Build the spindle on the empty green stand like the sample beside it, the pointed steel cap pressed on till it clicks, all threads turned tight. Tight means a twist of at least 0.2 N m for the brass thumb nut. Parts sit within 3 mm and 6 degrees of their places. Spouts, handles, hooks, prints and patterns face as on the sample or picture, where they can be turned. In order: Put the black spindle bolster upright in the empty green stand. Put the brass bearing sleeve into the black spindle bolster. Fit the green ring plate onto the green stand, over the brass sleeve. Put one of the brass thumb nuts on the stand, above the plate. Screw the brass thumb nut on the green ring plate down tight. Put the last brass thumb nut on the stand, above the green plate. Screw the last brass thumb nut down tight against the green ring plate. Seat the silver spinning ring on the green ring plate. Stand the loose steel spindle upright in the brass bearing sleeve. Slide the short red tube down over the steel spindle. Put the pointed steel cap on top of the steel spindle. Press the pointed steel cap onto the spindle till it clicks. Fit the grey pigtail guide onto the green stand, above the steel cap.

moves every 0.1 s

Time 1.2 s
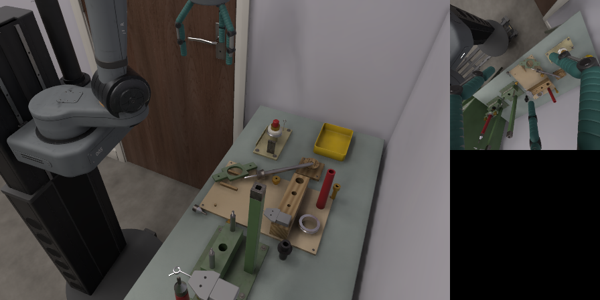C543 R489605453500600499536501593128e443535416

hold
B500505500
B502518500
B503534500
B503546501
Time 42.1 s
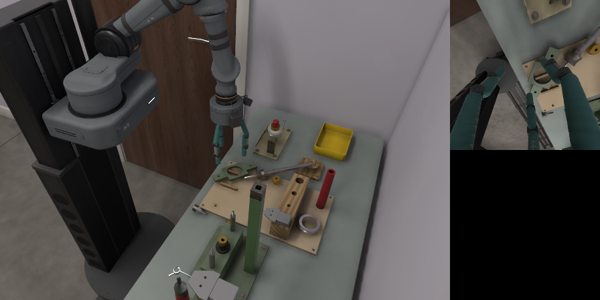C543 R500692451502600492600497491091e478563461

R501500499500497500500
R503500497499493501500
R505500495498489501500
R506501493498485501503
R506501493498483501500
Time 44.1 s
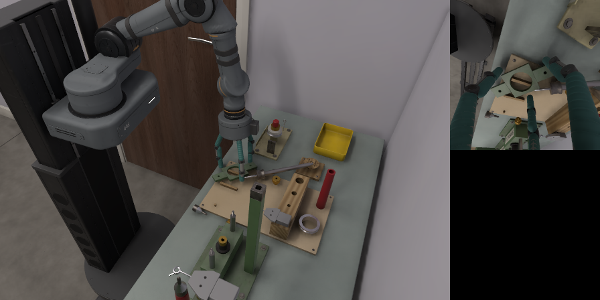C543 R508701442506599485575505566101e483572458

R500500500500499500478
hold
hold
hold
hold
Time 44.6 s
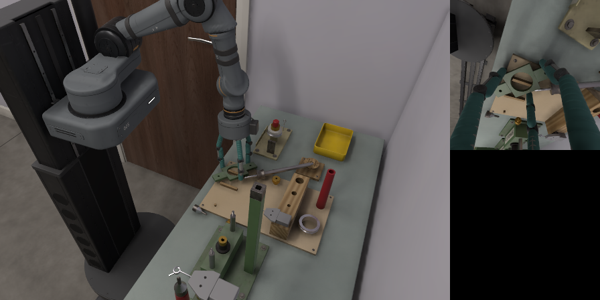C543 R508701442506599485574505567085e483572458

hold
hold
hold
R501501500499500499504
hold
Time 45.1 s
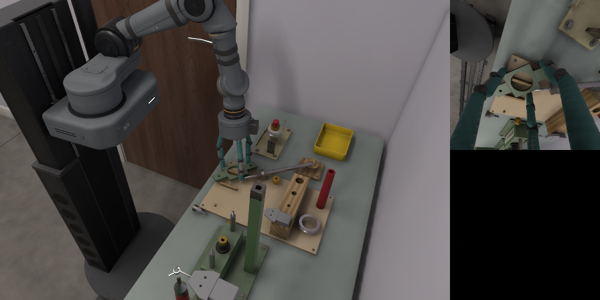C543 R508701442506599485574506567084e483572458

hold
R501501499
hold
hold
hold
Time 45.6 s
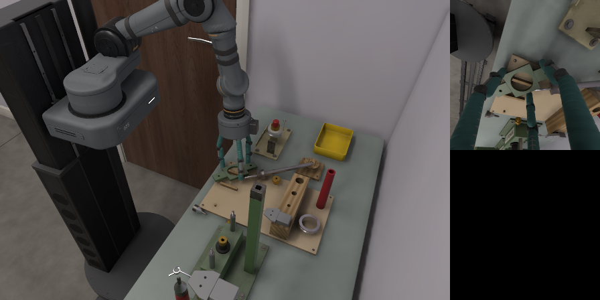C543 R508701442506599485574506567084e483572458

hold
R501501500500500500500
hold
hold
hold
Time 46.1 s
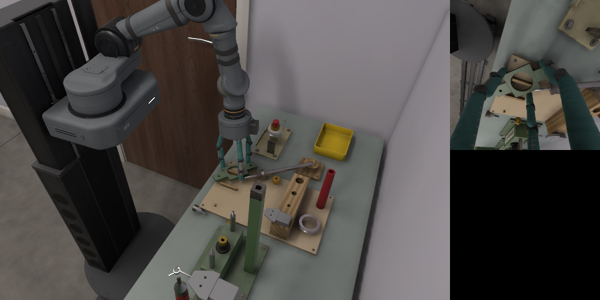C543 R508701442506599485574506567084e484572458

hold
hold
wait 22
R501500499500500499490
R501498499
R501494500
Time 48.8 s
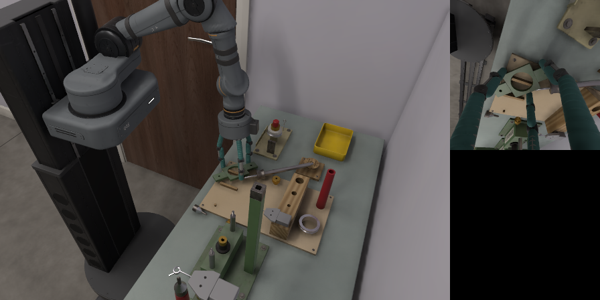C543 R508700442506599485574505567084e483572458

R499488500500502500500
R498482500500505500500
R496478499500509500500
R493475498501512500500
R490475495501516499500
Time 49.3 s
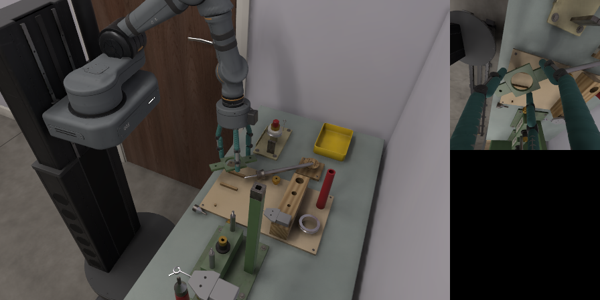C543 R506689441505599485584504555084e480562459

R488476493501518499500
R484478492501519499500
R483480491502519499500
R481482488502519499500
R480483486501519500500
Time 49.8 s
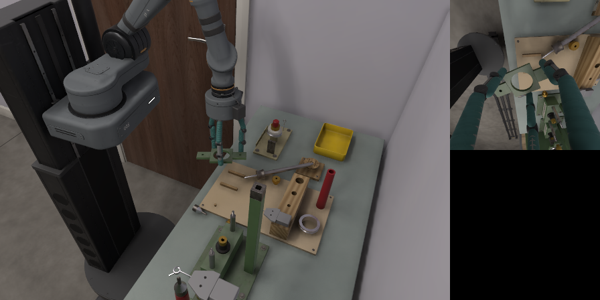C543 R497677435502599486598501521084e472551456

R481485485501519500500
R481486484501519500500
R481488481501519499500
R482489480501518499500
R483490479501518499500
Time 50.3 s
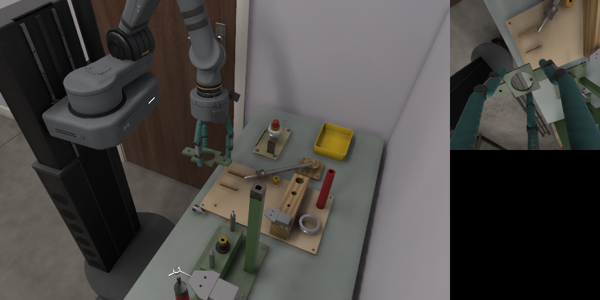C543 R487670425500599488599499485084e464545451

R485491477501519500500
R486492476501519500500
R487493475501519499500
R488494474501519499500
R490494474501519499500
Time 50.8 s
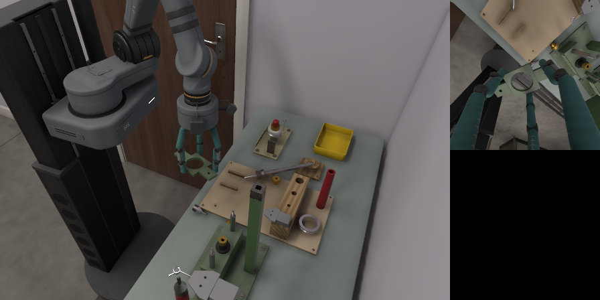C543 R480666412498600491587498451084e460543443

R493495473500519499500
R495496472500518499500
R496496471501518499500
R497497471501519499500
R499498472501519499500
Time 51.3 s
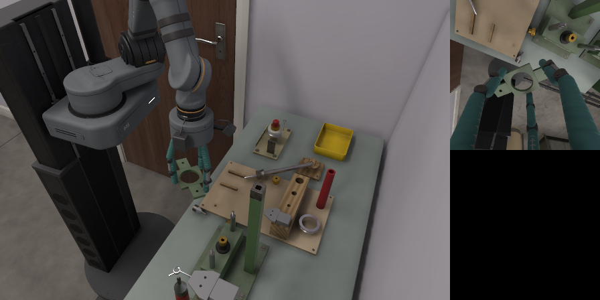C543 R478664396497600494563498423084e461543433

R501498472500518499500e503508482
R502498471500518499500e503507482
R503499472501519499500e504507480
R506500472501519499500
R507500471500519498500
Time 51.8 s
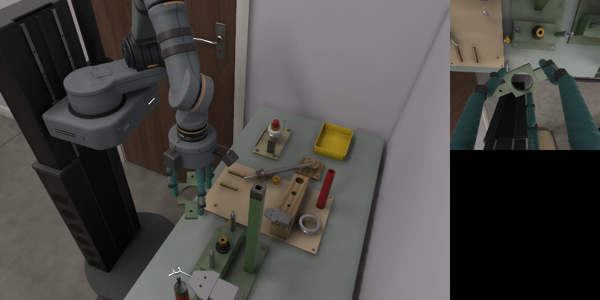C543 R480664380497600498532499405084e463548421

R508500472500518498500
R509500473501518498500
R511501473501519499500
R512502474501518499500
R514502478500515498500
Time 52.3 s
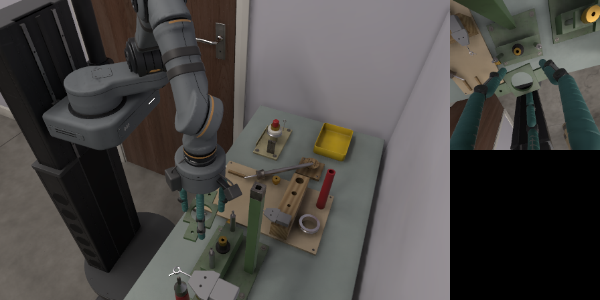C543 R486665366498600501497501400084e468553409

R516502481500512498500
R518502485500509499500
R519503489500505500500
R518503494
R514502496
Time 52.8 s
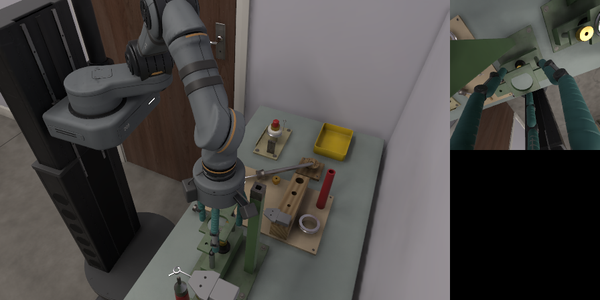C543 R496666359499600501486501401084e473558402

R507500498499500499500
hold
R500499500
R500500501501500500500
hold
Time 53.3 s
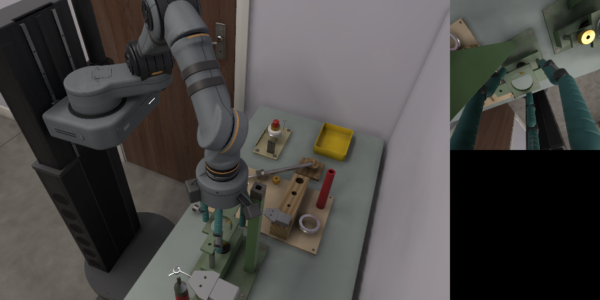C543 R497666359499600501486501401084e474558402

hold
R501501500
R501503500
R502506501
R502507501
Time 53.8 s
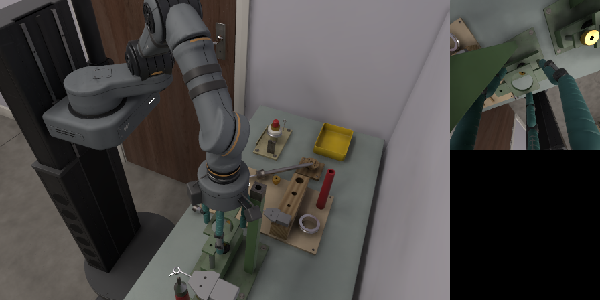C543 R498668360499600501486501401084e475559401

R501507501
R500507500
R500508500
R500509500
R500509500
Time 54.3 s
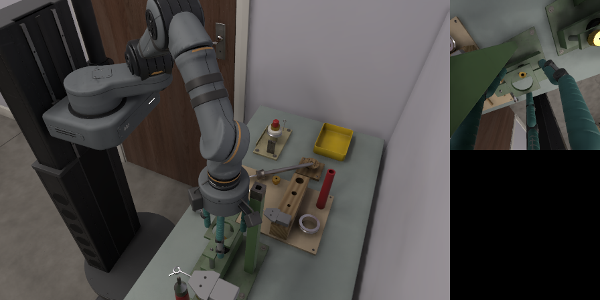C543 R498673360499600501486501401084e476562400

R500507500
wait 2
R500500500
hold
R500500500501500500510
hold
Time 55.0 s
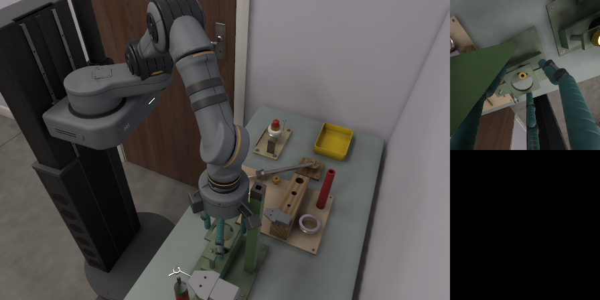C543 R498674360499600502486502401086e476563399

hold
hold
hold
hold
R499494500
R497488500
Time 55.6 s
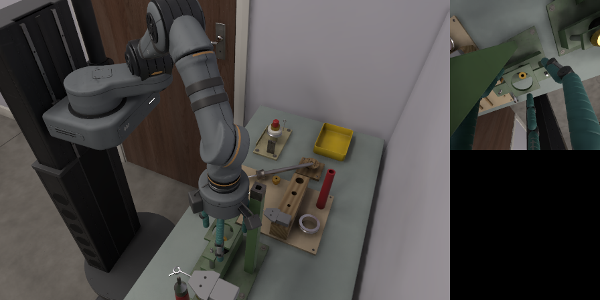C543 R498673360499600502486502401094e476562399

R490485503500497500500
R482485506501494500500
R474489512502490500500
R468493517503487501494
R473495525503486501500
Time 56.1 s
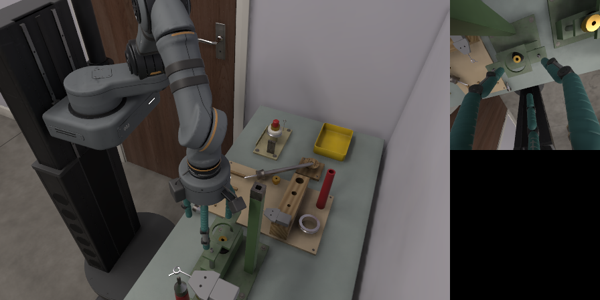C543 R487667364499600504500504400094e469555404

R482497532504486501484
R496499536504485501500
R509502537504485501474
R519505535503484502500
R524509533503484502467e517507516
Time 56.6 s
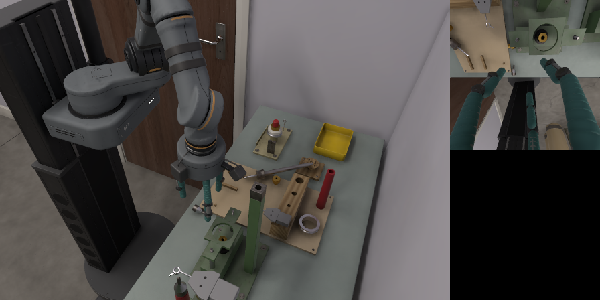C543 R486667383496600509528510405086e469551413

R526513530504485501500
R526517527504485500471
R525523521503484500500
R522528514503484500480
R518532503503485500500
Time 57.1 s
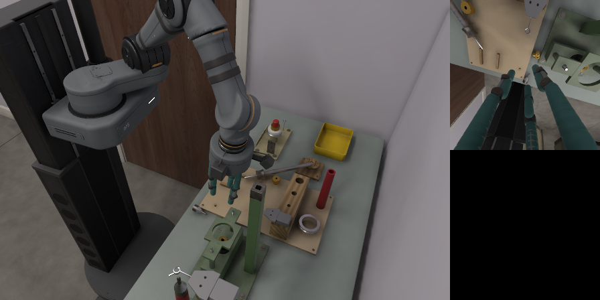C543 R499678396490599513555516418042e481559416

R514533492503485500500
R509531483503485500500
R506525479503487499500
R503514486502493499500
R501504495500498499500
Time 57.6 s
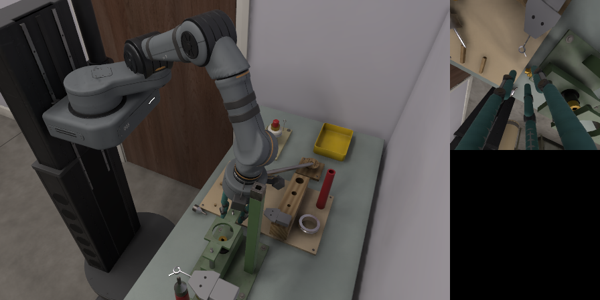C543 R504692389486598517573522435040e490573405

hold
hold
R498505499
R497511499
R497515500
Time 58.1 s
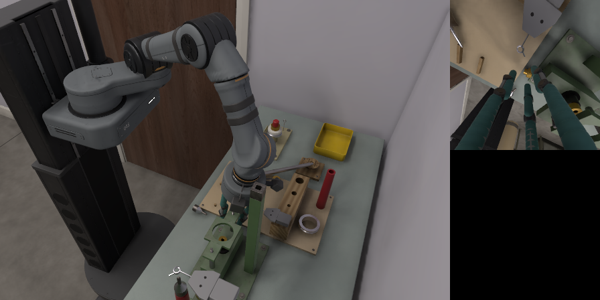C543 R503695389487598516573520435040e490574404

R497517502
R497516502499500500500
R498513502
R499506501
hold
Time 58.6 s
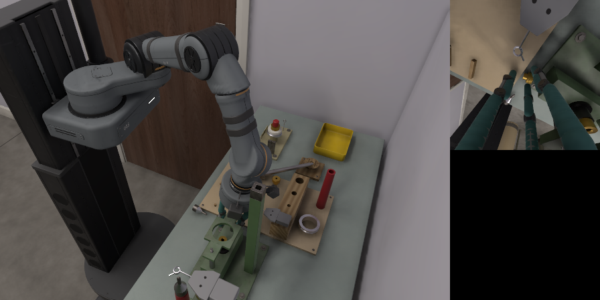C543 R502702390487598515573520435040e491579403

R500500499
hold
R500500500
hold
R500500500500500500485
R500500500
hold
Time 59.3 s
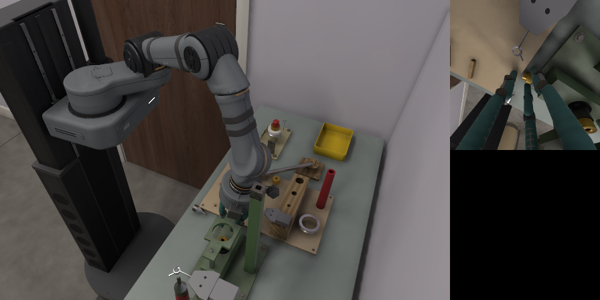C543 R502702390487598515573520435032e491579403

hold
hold
hold
R500499500500500500490
R500497501
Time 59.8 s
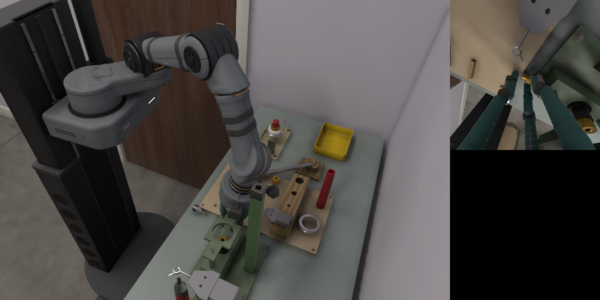C543 R502702390487598515573520435030e491579403

R500495502500498500500
R500493503500496500500
R499492506500493500500
R499492508500489500500
R500493509500486501500
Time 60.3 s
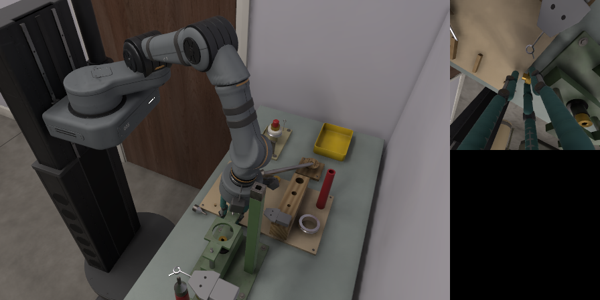C543 R502698392486598513580519443029e491575406

R500494511500484501500
R501496511500483500500
R502499512501483500500
R503501511500483500500
R503503510500484500500
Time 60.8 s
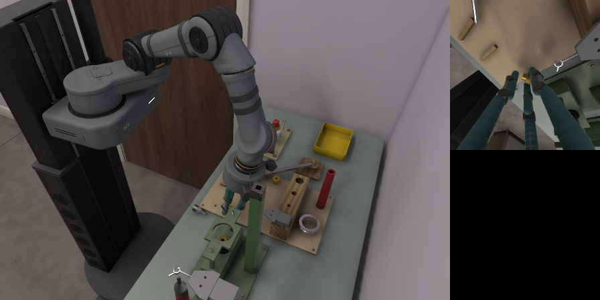C543 R502697398482598508594520471029e493573413

R503504509500487500500
R503505506500490500500
R503505504500493500500
R502504502500496500500
R501503501500498500500
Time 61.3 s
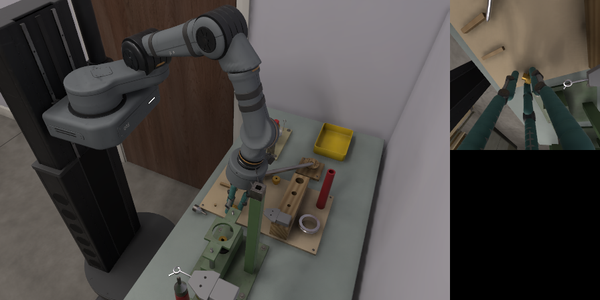C543 R504699402480598505597520488029e496574416

hold
hold
hold
R500500500500500500511
hold
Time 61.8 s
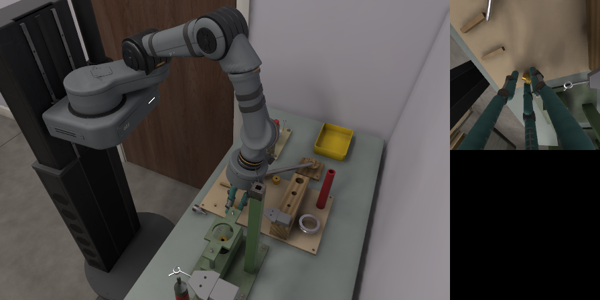C543 R504700402480598505597520488032e496575416

hold
hold
hold
hold
R500496500
R501492499500501500500
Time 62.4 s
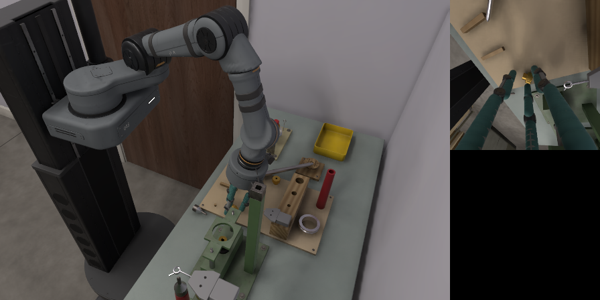C543 R504699402480598505597520488041e496574416

R502490499499504499500
R501491499499507499500
R500492499499511499500
R500493499498514498500
R500495499498516498500
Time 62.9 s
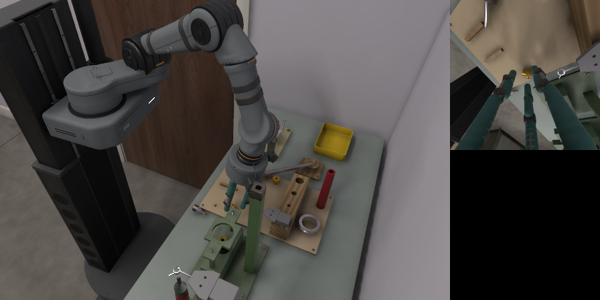C543 R505694401484599505595517472041e493570417

R499497499498517498500e491497502
R499498498498517498500
R500497498497517498503
R500496497497517498500
R500497497498517497500
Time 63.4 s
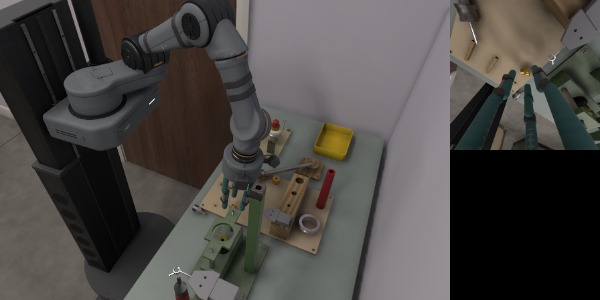C543 R504692400490599505581511442044e489568418

R500497497498517497500
R501497496497518498500
R501497497497518498500
R502497497498517498504
R501498496498516498500
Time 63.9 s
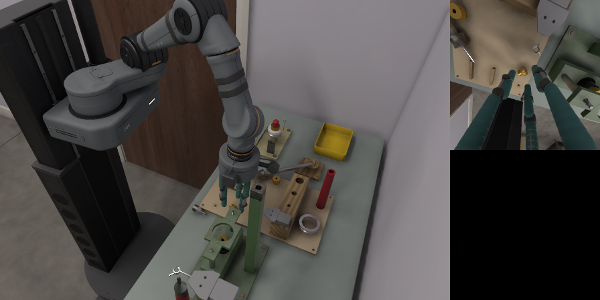C543 R505691398496600503557505418044e485567419

R502498496498515498500
R502499497498513498500
R501499498498509499500
R500500499499505499500
R500500499
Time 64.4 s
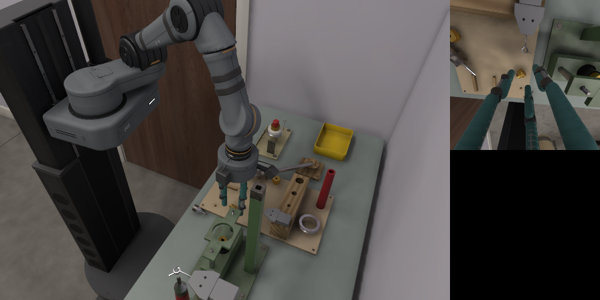C543 R506690397499600500539501408048e484566419

hold
hold
R500503500
R500508500501500501500
R500513500
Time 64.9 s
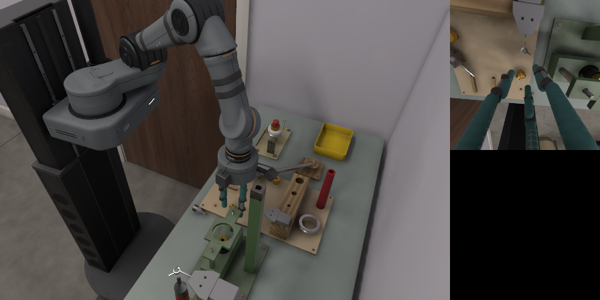C543 R506692397498600501539502408048e484567419

R500516500
R501516500501501500500
R501515500
R500512500
R500508500
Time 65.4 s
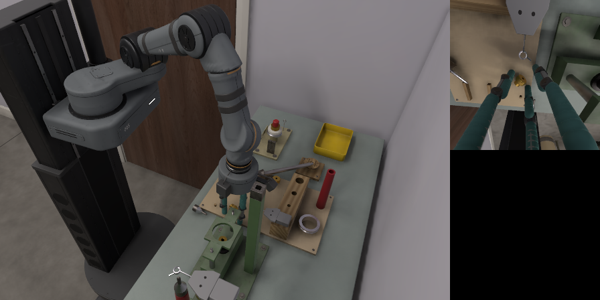C543 R506700397498600503538503408048e487574415

R500504500
hold
hold
R500500501500500500477
hold
R500500500
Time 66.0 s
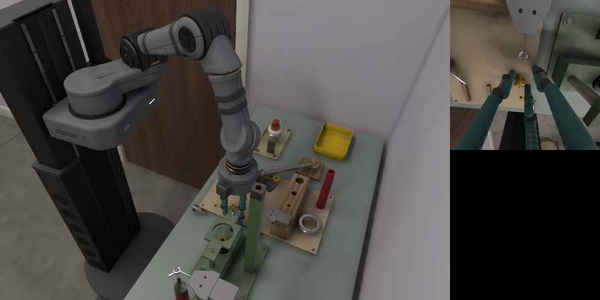C543 R506701397498600502538503408040e487574415

hold
hold
hold
hold
hold
R500499500500500500490
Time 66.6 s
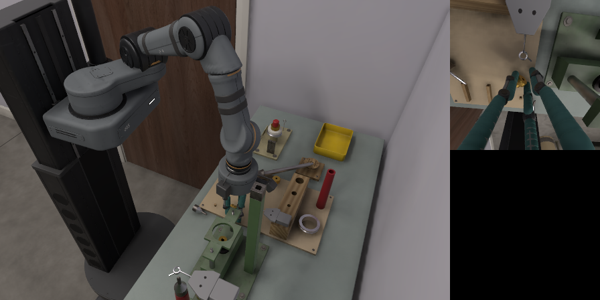C543 R506701397498600502538503408029e487574415

R500497500
R500494500
R500489500500499500500
R499484500501497500500e493490506
R499479500502494499500
